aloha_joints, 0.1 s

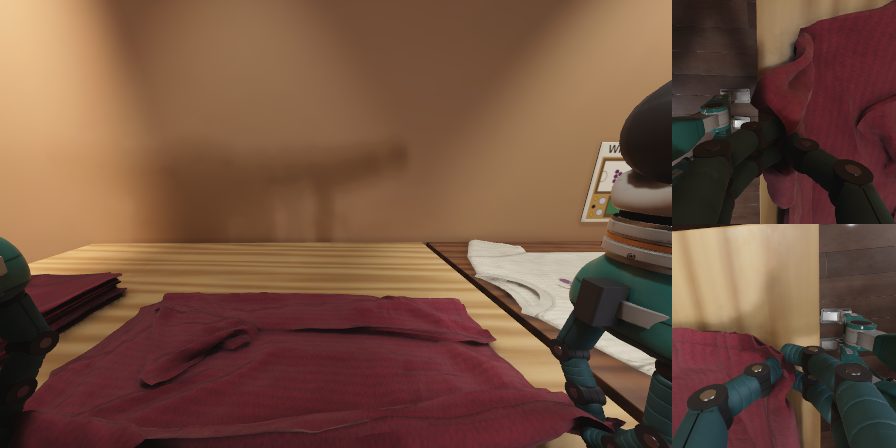R joints 83 74 -88 128 -98 71 74, 344 -225 78, 0 0 -100, -100 1 0, 0, tips 0 -8 146, 12 5 147, -12 5 148. L joints 76 82 -76 134 -96 75 69, 326 257 105, 1 -1 -100, 100 0 1, 0, tips 0 5 147, 12 -7 148, -12 -7 148. Torso joints 481. Base. Head 0 14. Camera 202 0 287, 97 0 -24, 0 -100 0
[1.325, 1.439, -1.334, 2.332, -1.671, 1.309, 1.208, 0.00, 0.000, 0.005, 0.147, 0.012, -0.007, 0.148, -0.012, -0.007, 0.148, 1.453, 1.284, -1.528, 2.240, -1.709, 1.240, 1.298, 0.00, 0.000, -0.008, 0.146, 0.012, 0.005, 0.147, -0.012, 0.005, 0.148, 0.481, 0.000, 0.000, 0.000, 0.001, 0.244]

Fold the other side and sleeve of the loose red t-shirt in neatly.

[1.363, 1.458, -1.302, 2.340, -1.601, 1.344, 1.196, 0.00, 0.000, -0.025, 0.127, 0.012, 0.016, 0.135, -0.012, 0.017, 0.135, 1.468, 1.307, -1.514, 2.270, -1.685, 1.256, 1.303, 0.00, 0.000, 0.021, 0.129, 0.012, -0.017, 0.135, -0.012, -0.019, 0.134, 0.481, 0.000, 0.000, 0.000, 0.001, 0.241]
